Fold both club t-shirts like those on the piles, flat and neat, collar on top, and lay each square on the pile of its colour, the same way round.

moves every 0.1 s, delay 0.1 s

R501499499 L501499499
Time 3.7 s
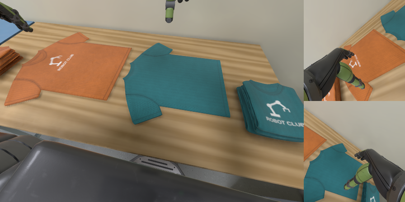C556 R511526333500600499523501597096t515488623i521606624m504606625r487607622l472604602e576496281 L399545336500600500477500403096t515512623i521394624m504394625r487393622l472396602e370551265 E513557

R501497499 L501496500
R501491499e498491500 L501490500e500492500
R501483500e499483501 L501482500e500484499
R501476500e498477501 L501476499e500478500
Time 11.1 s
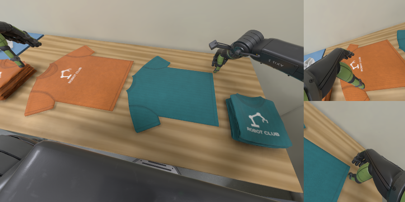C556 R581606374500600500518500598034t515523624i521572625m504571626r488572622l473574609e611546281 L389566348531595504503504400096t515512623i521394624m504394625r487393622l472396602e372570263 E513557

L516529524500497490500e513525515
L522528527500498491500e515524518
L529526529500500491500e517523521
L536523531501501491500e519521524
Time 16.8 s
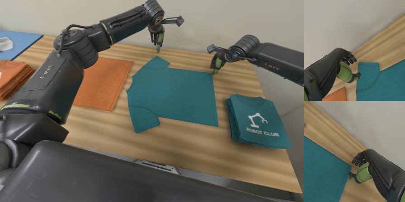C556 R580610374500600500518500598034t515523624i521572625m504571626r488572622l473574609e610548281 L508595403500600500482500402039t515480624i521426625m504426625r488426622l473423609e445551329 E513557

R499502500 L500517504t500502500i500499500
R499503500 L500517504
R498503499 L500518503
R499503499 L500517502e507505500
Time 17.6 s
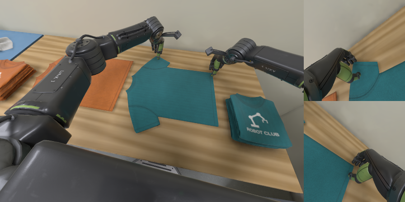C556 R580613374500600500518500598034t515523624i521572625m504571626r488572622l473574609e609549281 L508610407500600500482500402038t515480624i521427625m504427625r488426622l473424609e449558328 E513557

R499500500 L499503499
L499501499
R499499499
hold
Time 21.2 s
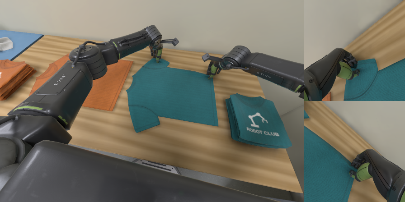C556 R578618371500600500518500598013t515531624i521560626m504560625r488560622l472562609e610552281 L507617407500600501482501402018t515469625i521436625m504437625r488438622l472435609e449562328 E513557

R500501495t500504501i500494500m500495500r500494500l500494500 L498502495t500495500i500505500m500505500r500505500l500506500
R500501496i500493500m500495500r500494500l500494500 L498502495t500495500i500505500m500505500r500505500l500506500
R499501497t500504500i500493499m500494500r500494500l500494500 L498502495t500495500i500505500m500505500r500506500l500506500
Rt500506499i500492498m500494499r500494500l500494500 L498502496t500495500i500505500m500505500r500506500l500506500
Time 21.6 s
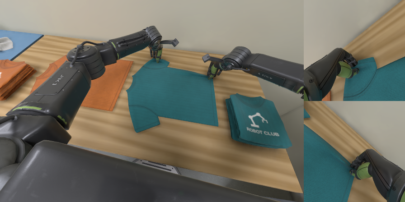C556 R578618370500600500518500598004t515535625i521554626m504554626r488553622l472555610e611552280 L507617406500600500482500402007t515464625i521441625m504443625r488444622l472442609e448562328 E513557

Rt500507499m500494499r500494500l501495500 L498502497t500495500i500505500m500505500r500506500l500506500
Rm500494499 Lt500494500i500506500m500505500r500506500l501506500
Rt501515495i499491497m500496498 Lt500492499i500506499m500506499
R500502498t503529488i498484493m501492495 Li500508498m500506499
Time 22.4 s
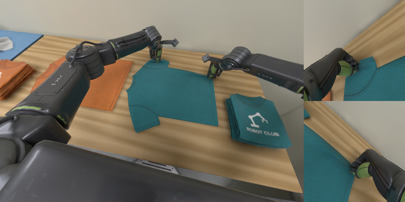C556 R577618370500600500518500598000t514539625i521551626m502549625r488546622l473549610e611552280 L507617405500600500482500402000t516461626i521447626m504449626r488453622l473451610e447562328 E513557

R500501499 L499500498
R500496498502500500500 L499491497502500500500
R499491497504500499500 L499481496504500499500t504461480i497522490
R499489496505500499500 L498475494505500499500
R499489496505500499500 L497475492505500499500e486488501
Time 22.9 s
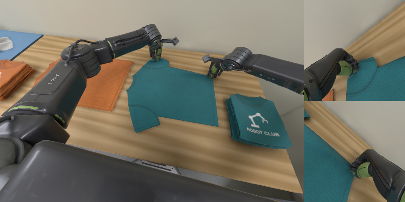C556 R577616369501600504518496598000t514539625i521551626m502548625r488546622l473549610e612551279 L507612404501600504482504402000t516460625i522446627m504450625r488453622l473451610e444561328 E513557

R499490496505500499500 L497477490504500499500
R499491496505500499500 L497479489504500499500i498524489
R499492495505500499500 L497480487505500499500
R498493494505500499500 L496481485505500499500
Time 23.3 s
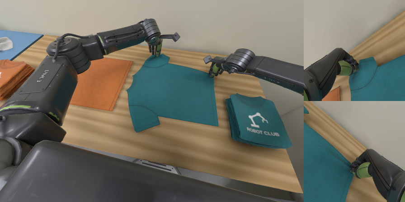C556 R577612368502599511518489598000t514539625i521551626m502548625r488546622l473549610e614550276 L506603400502599511482511402000t516459625i521445627m504450625r488453622l473451610e437556328 E513557

R498493493505500499500 L496482483504500499500
R498493493504500499500 L496483482504500499500
R499494493504500499500e504498495 L496485480505500499500
R498495493505500499500e503499496 L496487479505500499500
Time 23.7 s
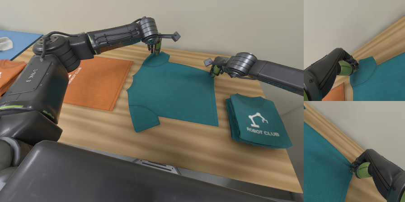C556 R577610366503598518518482597000t514539625i521551626m502548625r488546622l473549610e617550273 L504596393503598518482519403000t516459625i521445627m504450625r488453622l473451610e430554327 E513557

R498495492505500499500 L495489478504500499500
R498496491505500499500 L495491478504500499500e486497496
R498497491505500500500 L495492477504500499500e487497496
R498498492504500500500 L495494478504500499500e488498496
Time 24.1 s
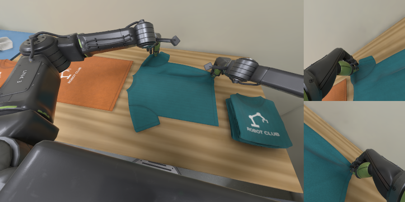C556 R576608363505597525517474595000t514539625i521550626m502549625r488546622l473549610e619550270 L503592384505597525482526405000t516459625i521445627m504450625r488453622l473451610e423554325 E513557

R499499495 L497498485
R499498498501500499500 L499499495501500500500
hold
hold
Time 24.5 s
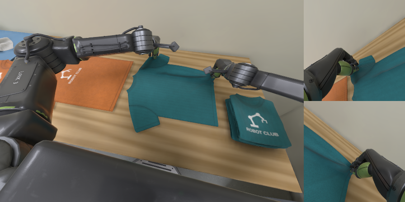C556 R576609362505596528517471594000t514539625i521550626m502549625r488546622l473549610e620552269 L502591380505596528483529406000t516459625i521445627m504450625r488453622l473451610e420554324 E513557

hold
hold
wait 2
R499498497501500500500 L498498490
R499497494502500500500 L496498482
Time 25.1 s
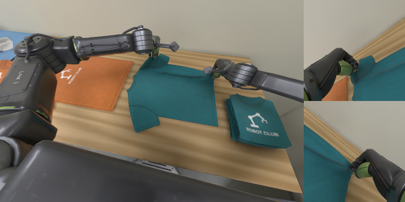C556 R576608362505596528517471594000t514539625i521550626m502549625r488546622l473549610e620552269 L502591379505596528482529406000t516459625i521445627m504450625r488453622l473451610e420554324 E513557

R498497492503500500500 L495500478502500500500
R498497491504500499500 L495501478503500499500
R498498490504500499500 L495503478504500499500
R498498490503500499500 L495504479504500499500
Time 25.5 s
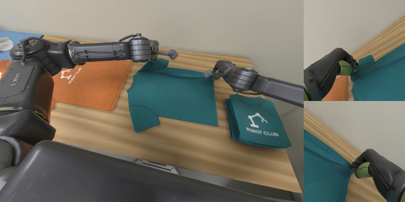C556 R575608359506594533517467593000t514539624i521550626m502549625r488546622l473549610e621552266 L500592371506595531483532407000t516459625i521445627m504450625r488453622l473451610e417555323 E513557

R498499491503501499500 L496506480504500499500e496503498
R498499491504500499500 L496507481504500500500e495505498
R498500491503500500500 L496508482503500500500e498506498
R498499492503500500500 L497509482503500499500
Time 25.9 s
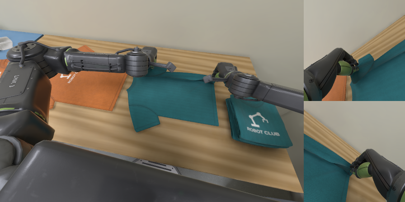C556 R575607355507592538517462591000t514539624i521550626m502549625r488546622l473549610e623554264 L499594363507593537483538409000t516459625i521445627m504450625r488453622l473451610e414557322 E513557

L497512483504500499500
R499499497 L497511485504500499500
L498507491
hold
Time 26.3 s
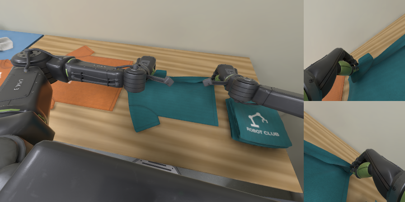C556 R575607354507592539517460590000t514539624i521550626m502549625r488546622l473549610e624555262 L498599356508591542483542411000t516459625i521445627m504450625r488453622l473451610e413561321 E513557

R500499500 L499499499
hold
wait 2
L500499499
hold
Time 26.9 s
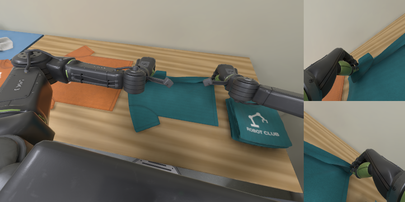C556 R575607354507592539517460590000t514539624i521550626m502549625r488546622l473549610e624555262 L498599356508591542483542411000t516459625i521445627m504449625r488453622l473451610e413561321 E513557

hold
R499499499
R499500497499500500500 L499502498
R499500495498500500500 L499505496501500500500
R499501494497500500500 L499508495
R498503493496500501500 L499511495502500500500
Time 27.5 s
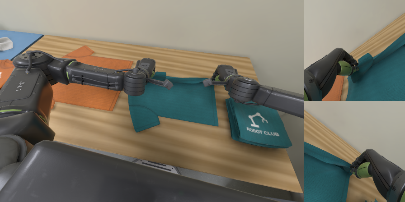C556 R574608353507593537517462591000t514539624i521550626m502549625r488546622l473549610e624555262 L498601355508590542483543411000t516459625i521445627m504449625r488453622l473451610e413562320 E513557

R498505493496500501500 L499512495
R498505493496500500500 L499512495502500499500
R499506493497500500500 L499511496
R498506493498500500500 L498512496e501504499
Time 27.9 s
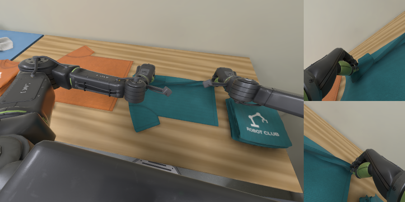C556 R574610350506595532517468593000t514539624i521550626m502549625r488546622l473549610e624554262 L497607354508589545483545412000t516459625i521445627m504449625r488453622l473451610e413566320 E513557

R498508493 L499512496501499500500
R498509494 L499511496
R499508495 L499509497501500500500
R499506496 L499507498
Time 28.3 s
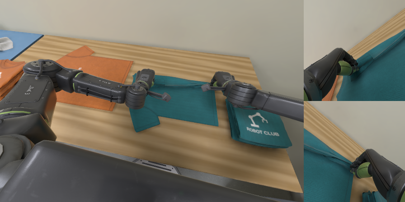C556 R573614347506595531517469594000t514539624i521550626m502549625r488546622l473549610e624556262 L497612352508589546484546413000t516459625i521445627m504449625r488453622l473451610e414569319 E513557

hold
hold
hold
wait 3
R500499499499500500500t505531484i498481491m503493496r500503500l499502500 L499499498t503467483i498521491m500508496r500498500l499498500
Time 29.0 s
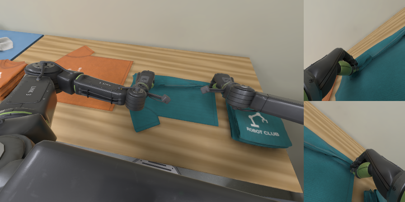C556 R573615347506595531517469594000t514539624i521550626m502549625r488546622l473549610e624557261 L497613352508588546484547413000t516459625i521445627m504449625r488453622l473451610e414570319 E513557

R499499498t503514493i500499499m502503499r500507500l498509501 L499499497499500500500t501486493i499506497m500497498r499490501l498490501
R499499498498501501500t501493499i500512500m500515500r499516500l498517501 L499499497497500500500t499509499i499492499m500489500r500485500l499483501
R499498498498501501500t500485500i500517499m500519500r500517500l500517500 L499498497497500500500t499517499i499486499m501485500r500483500l499481500
R499497498498500500500t500481501i499518499m501518500 L499498497497500501500t499520500i500484499m500484500r501490499l501487499
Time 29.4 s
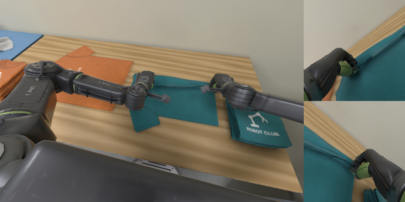C556 R573615346506596528518471594003t515539623i521556626m503557625r487557622l471561611e624556261 L497613352508590544484544412003t515460624i521442626m504443625r487442622l471439611e414570319 E513557

R499498497498499500500t500488501i500511499m501509500r501509500l501506499 L499498496497500501500t500513500i500491499m500489500r500491500l501493499
R499499497498500501500i500503500r500506500l501505499 L499498496497500501500t500504500m500495500r500495500
R499499497498500501500t500500501m500499500 L499498497497500500500i500501500
R499498498498500500500t500501500 L499498497497500500500
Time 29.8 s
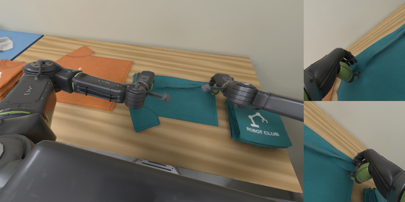C556 R573615345505597525518474595032t515523624i521570625m504570625r488569622l472570609e624555261 L497613350507592539483540410032t515476624i521430625m504430625r487431622l472429609e414569319 E513557

Rt500501500
L499499498499500501500
hold
hold
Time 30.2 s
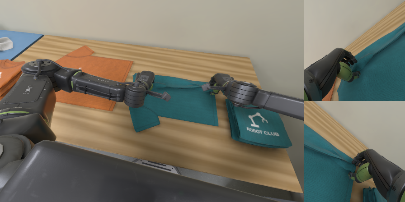C556 R573615345505597524518476595030t515524624i521569625m504569625r487570622l473572609e624555262 L496613349506593537483537409031t515476624i521430625m504430625r487430622l472429609e414569319 E513557

hold
R499499499499500500500 L500499500499500500500
L500499500498500500500
R499499500498500501500 L500499500497500500500
R499499501496500501500 L500499500495500501500
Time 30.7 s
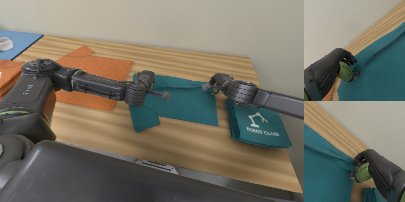C556 R573615345505597523518477596030t515524624i521569625m504569625r487570622l473572609e624555262 L497613349506593535483535408031t515476624i521430625m504430625r487430622l472429609e414568319 E513557

R499499501495500501500 L501499500493500501500
R500499501495500501500 L501500500492500501500
R500499501495500501500 L501499500492500502500e502493503
R499499501495500501500 L501499500492500502500
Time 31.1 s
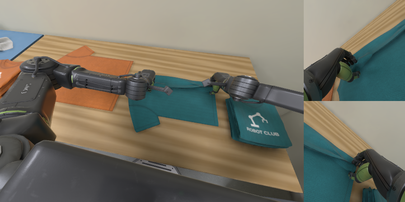C556 R573615345503599515518484597030t515524624i521569625m504569625r487570622l473572609e623553263 L497613349504597525483525405031t515476624i521430625m504430625r487430622l472429609e414567320 E513557

R500499500494500501500 L501499500492500502500
R500499500494500501500 L501499501492500501500
R499499500495500501500 L501499501492500501500
R499499500495500501500 L500499500492500502500
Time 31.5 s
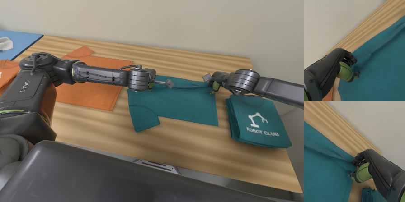C556 R572616346501600507518493598030t515524624i521569625m504569625r487570622l473572609e622552265 L498614349502599513482513402031t515476624i521430625m504430625r487430622l472429609e415564321 E513557

R499499499495500501500 L500499499492501502500
R499498497495500501500 L499499497492500501500e502493502
R498498495494500501500 L499499495492500501500
R498498493494500501500 L498498493492500502500
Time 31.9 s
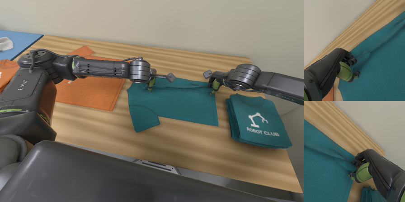C556 R572615344500600499518501598030t515524624i521569625m504569625r487570622l473572609e621550267 L497613348500600501482501402031t515476624i521430625m504430625r487430622l472429609e416562321 E513557

R498499490496500501500 L498499491493500502500
R498499488497500500500 L498498489493500501500
R497498486497500500500 L497499483495500501500
R496497485 L495499479497500501500
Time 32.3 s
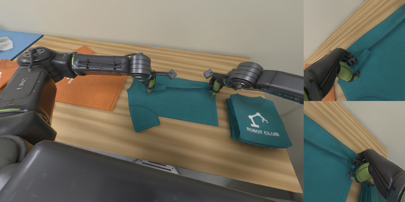C556 R571615340499600493518507598030t515524624i521569625m504569625r487570622l473572609e622549266 L497613344498599490482490402031t515476624i521430625m504430625r487430622l472429609e416561322 E513557

R497494486 L494499476498500500500
R498491489 L494498476498500500500
R498488491 L496494479
R498485493 L497490483
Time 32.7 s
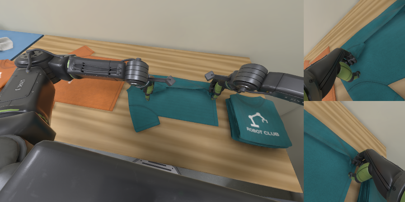C556 R570613335499600492518508598030t515524624i521569625m504569625r487570622l473572609e623548264 L495613334498599487482487403031t515476624i521430625m504430625r487430622l472429609e415562321 E513557

R499483495 L498485488e500489502
R499484496 L498482491e500488502
R499488497 L498485494
R499492499 L499490497
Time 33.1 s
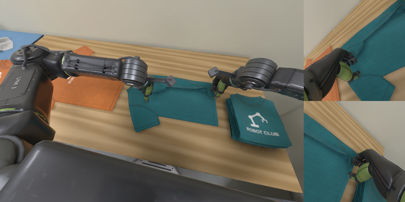C556 R570607333499600492518508598030t515524624i521569625m504569625r487570622l473572609e624546262 L494607329498599487482487403031t515476624i521430625m504430625r487430622l472429609e415559322 E513557

L499495499
hold
hold
L500499499
B499500500
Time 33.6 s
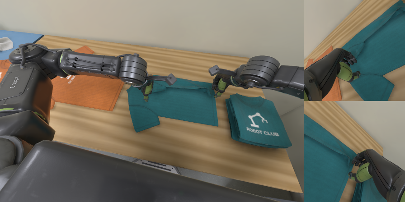C556 R570606333499600492518509598030t515524624i521569625m504569625r487570622l473572609e624545262 L494605329497599487482486403031t515476624i521430625m504430625r487430622l472429609e415558322 E513557

B491500500
B476500500
B461500500
L498496493 B451500500
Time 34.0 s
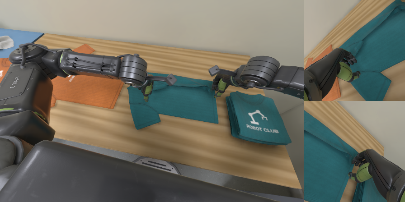C556 R569606332499600491518509598030t515524624i521569625m504569625r487570622l473572609e624545261 L494606327497599486482486403031t515476624i521430625m504430625r487430622l472429609e415557321 E513557

R499496495 B451500500
B458500500
B472500500
hold
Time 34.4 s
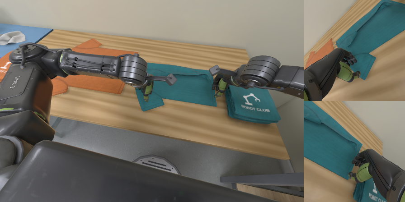C556 R570605334499600492518508598030t515524624i521569625m504569625r487570622l473572609e625545266 L494605330498599487482487402031t515476624i521430625m504430625r487430622l472429609e416558326 E513557

hold
hold
hold
hold
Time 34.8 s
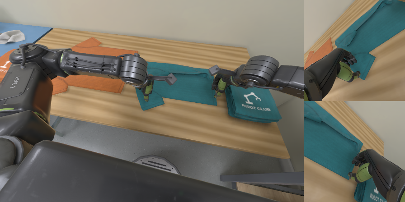C556 R570606333499600491518509598030t515524624i521569625m504569625r487570622l473572609e624545261 L494606329497599486482486403031t515476624i521430625m504430625r487430622l472429609e415558321 E513557

hold
hold
hold
hold
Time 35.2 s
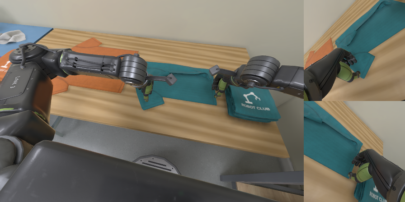C556 R570605333499600492518508598030t515524624i521569625m504569625r487570622l473572609e624545262 L494605329498599487482486403031t515476624i521430625m504430625r487430622l472429609e415558322 E513557

hold
R500500498t500501500m500501500r500498500l500499500 L499500498501500500500m500499500r500501500l500501500
R500502498501500500500t500506499i500498500m500499500 L499501497t500494499i500503499m500501500
R500505498502500500500t500501500i500501500m500501500 L499504496502500499500t500498500i500502500m500502500
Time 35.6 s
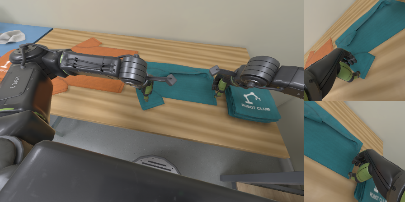C556 R570606333499600492518508598030t515525624i521569625m504570625r487569622l473572609e624545262 L494606329497599487482487402031t515476624i521430625m504430625r487431622l472429609e415558322 E513557

R500507497503500500500t500507499i500497500m500498500l500499500 L499506496504500499500t501492499i500504500m500502500
R501510497503500499500t500498500i500501500m500501500 L498508496505500499500t501485496i500508498m500504499
R501511497503500499500t500505499i500497500m500499500 L498509495505500499500t500498500i500501500m500501500
R501511497503500499500t500496500i500500501 L499510495504500499500t499507502i500497501
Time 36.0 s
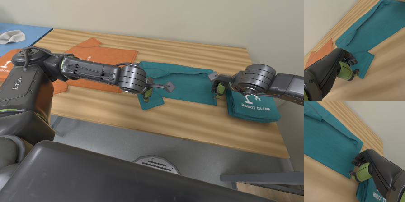C556 R571610332500600496518504598025t515529624i521568625m504569625r487568622l472571609e625547261 L494609327499600493482493402014t516464622i521437624m504433624r487431622l472429609e415560321 E513557

R500511497503500500500i500500501 L499510496504500499500t499511503m500499501
R499511497503500500500t500496501i500501500 L499510496504500499500
R499510498 L499511497504500499500t500502500
R500510498 L499511498
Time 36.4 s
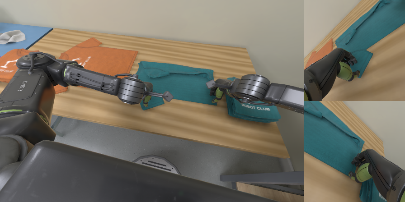C556 R571615332500600500518500598027t515526624i521568626m504568625r487568622l472570609e625550259 L493614326500600499482499402027t515474625i521432626m504432625r487431622l472429609e414563321 E513557

R500509499 L499511498
R499506499 L499508499
R499503499 L500504499
L500501499
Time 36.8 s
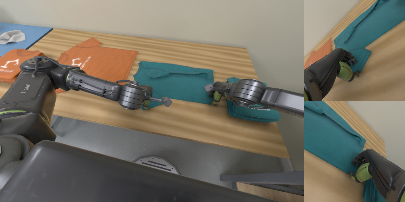C556 R571618332500600500518500598027t515526624i521568625m504568625r487568622l472570609e625552260 L493618326500600500482500402027t515474624i521432626m504432625r487431622l472429609e414567320 E513557

hold
Rm500499501
hold
Li500500499
Rt500505500i500495500m500495500r500494500l500495500 Lt500495500i500506500m500505500r500506500l500505500
R500502500m500495500 L500501501
R500502502t500505500i500495500m500495500r500494500l500495500 L500502502m500505500r500506500l500505500
